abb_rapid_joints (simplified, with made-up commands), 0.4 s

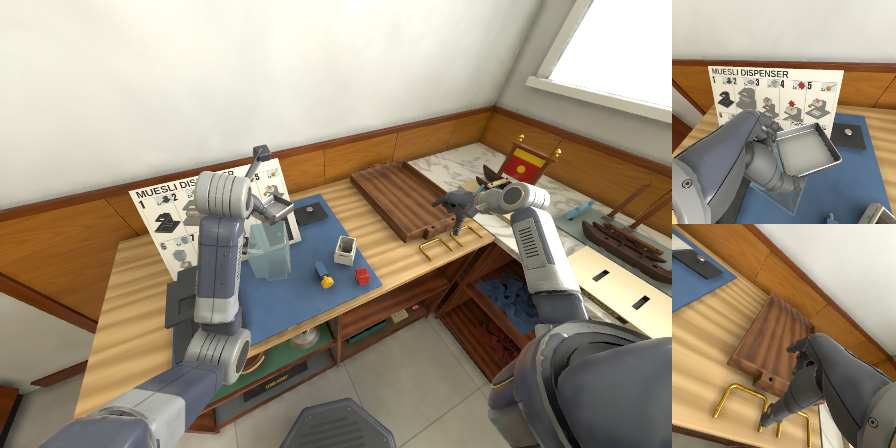R joints 71 54 -53 76 63 -66 -26, 562 -459 151, 17 3 -99, 97 17 17, 72, tips 15 -12 123, 15 106 124, 6 44 75, -10 40 66, -21 39 60. L joints -11 44 -10 102 -14 -106 67, 570 92 259, 31 -38 -87, -71 -70 5, 51, tips 15 -2 125, 16 -91 126, 6 -45 63, -10 -42 56, -22 -42 51. Torso joints 610. Base. Camera 116 -17 653, 69 -13 -71, -19 -98 0
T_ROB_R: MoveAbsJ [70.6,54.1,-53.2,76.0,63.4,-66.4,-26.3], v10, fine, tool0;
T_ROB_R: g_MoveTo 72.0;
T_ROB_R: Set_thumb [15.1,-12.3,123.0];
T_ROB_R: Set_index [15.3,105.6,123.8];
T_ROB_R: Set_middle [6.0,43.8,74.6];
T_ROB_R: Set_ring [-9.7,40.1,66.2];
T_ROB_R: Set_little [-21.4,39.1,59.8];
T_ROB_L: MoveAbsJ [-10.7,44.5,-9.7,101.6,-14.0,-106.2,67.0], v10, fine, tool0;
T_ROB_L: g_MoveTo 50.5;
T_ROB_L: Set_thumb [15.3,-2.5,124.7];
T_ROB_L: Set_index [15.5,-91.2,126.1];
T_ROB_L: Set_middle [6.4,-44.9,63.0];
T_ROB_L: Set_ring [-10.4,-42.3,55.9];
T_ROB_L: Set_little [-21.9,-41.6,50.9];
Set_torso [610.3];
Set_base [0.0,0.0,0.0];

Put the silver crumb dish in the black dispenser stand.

T_ROB_R: MoveAbsJ [70.5,54.2,-53.0,75.1,63.7,-66.2,-26.9], v500, fine, tool0;
T_ROB_R: g_MoveTo 71.7;
T_ROB_R: Set_thumb [14.9,-12.0,123.1];
T_ROB_R: Set_index [15.6,105.6,124.2];
T_ROB_R: Set_middle [5.8,43.3,75.1];
T_ROB_R: Set_ring [-9.8,40.3,66.5];
T_ROB_R: Set_little [-21.3,39.5,60.7];
T_ROB_L: MoveAbsJ [-11.1,44.7,-9.9,101.0,-14.2,-106.0,67.3], v600, fine, tool0;
T_ROB_L: g_MoveTo 35.4;
T_ROB_L: Set_thumb [17.3,-32.5,122.7];
T_ROB_L: Set_index [17.2,-62.6,124.4];
T_ROB_L: Set_ring [-10.2,-42.2,56.0];
T_ROB_L: Set_little [-21.2,-40.7,51.5];
Set_base [-68.2,82.6,10.0];
